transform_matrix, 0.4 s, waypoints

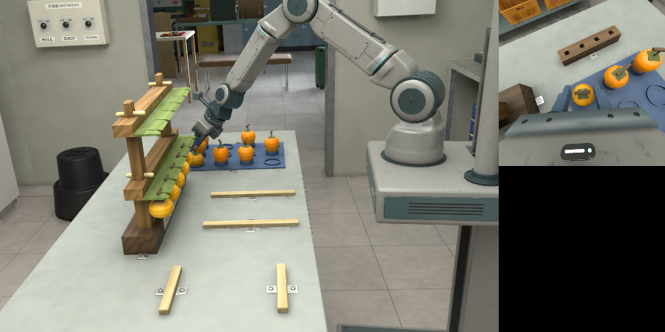R 714 -217 70, 61 -19 -77, -29 -96 0, 42. Base. Camera 280 1264 581, 16 -92 -36, -99 -15 -5
matrix: 0.737 -0.285 0.612 0.714 -0.217 -0.958 -0.186 -0.217 0.640 0.004 -0.768 0.070; gripper: 0.042
base: 0.000 0.000 0.000

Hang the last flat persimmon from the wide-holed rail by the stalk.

matrix: 0.739 -0.277 0.615 0.714 -0.210 -0.961 -0.180 -0.218 0.641 0.004 -0.768 0.071; gripper: 0.029
